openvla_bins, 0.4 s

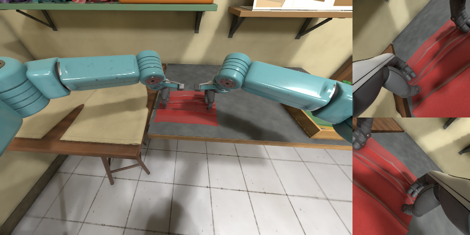R 138 -59 526, 0 69 72, 7 -72 69, 31, tips 15 24 124, 21 69 125, 4 70 125. L -47 -71 535, 0 68 73, -7 73 -68, 24, tips 15 -27 125, 21 -66 126, 4 -67 127. Base. Head 4 46. Camera 352, 0 -69 -72

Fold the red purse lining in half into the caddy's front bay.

128 128 128 128 128 128 84 128 128 128 128 128 128 128 128 128 128 128 128 128 128 128 23 128 128 128 128 132 127 128 131 127 128 128 128 128 128
